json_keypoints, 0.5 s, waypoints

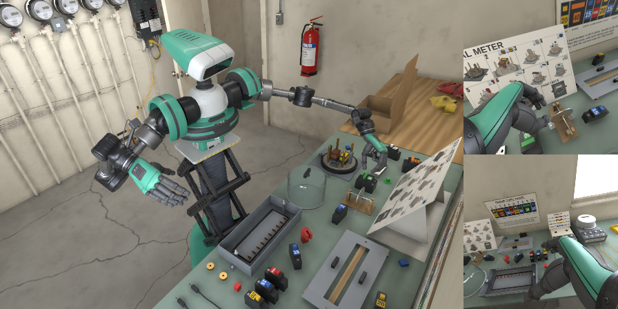R 422 -375 372, 12 70 -71, 98 -18 -1, 96, tips 15 -12 123, 21 106 124, 4 106 125, -13 107 122, -28 104 102. L 636 333 158, 6 -45 -89, -99 -14 0, 18, tips 15 -31 124, 24 -64 125, 6 -64 125, -10 -40 66, -21 -39 60. Base. Camera 1066 -623 912, -68 47 -57, 62 78 -9
{"right": {"points": [408.0, -459.0, 457.1, 365.0, -365.2, 372.7, 479.2, -385.7, 371.5], "thumb": [15.0, -12.1, 123.1], "index": [21.1, 105.7, 124.2], "middle": [4.0, 106.3, 125.3], "ring": [-12.5, 106.7, 121.6], "little": [-28.1, 104.4, 102.2]}, "left": {"points": [628.2, 386.7, 264.8, 616.9, 330.6, 157.6, 654.7, 335.9, 157.6], "thumb": [15.3, -30.5, 123.7], "index": [23.5, -63.9, 125.1], "middle": [6.5, -63.5, 125.0], "ring": [-10.4, -40.2, 65.7], "little": [-20.9, -38.8, 59.5]}, "base": [0.0, 0.0, 0.000]}

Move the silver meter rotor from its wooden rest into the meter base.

{"right": {"points": [407.9, -459.1, 457.1, 364.9, -365.3, 372.7, 479.0, -385.8, 371.5], "thumb": [14.9, -12.0, 123.1]}, "left": {"points": [629.9, 385.0, 259.6, 622.5, 326.0, 153.6, 659.8, 333.2, 153.8], "thumb": [15.4, -30.0, 124.9], "index": [23.4, -63.2, 125.5], "middle": [6.5, -63.1, 125.3], "ring": [-9.9, -40.2, 66.0], "little": [-21.4, -38.6, 59.3]}}
